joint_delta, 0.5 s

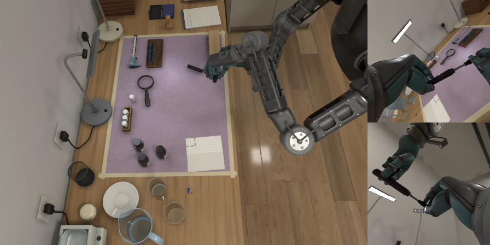R joints 27 13 -68 99 -95 -86 97, 529 -20 256, 97 -23 -1, -3 -17 98, 7, tips 15 33 125, 24 55 126, 6 54 125, -10 41 59. L joints 61 30 -50 114 32 -100 42, 563 106 286, 14 14 -98, -98 17 -12, 13, tips 15 -32 125, 24 -59 126, 6 -60 125, -10 -43 56. Torso joints 375. Base. Camera 624 814 1243, 6 -47 -88, -100 0 -7

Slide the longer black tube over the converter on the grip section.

R500500500500500500500493t502508498i499496499m500498499r500500501 L502484490497490493509487t502484495i499508497m500505498r500500500 B500500500
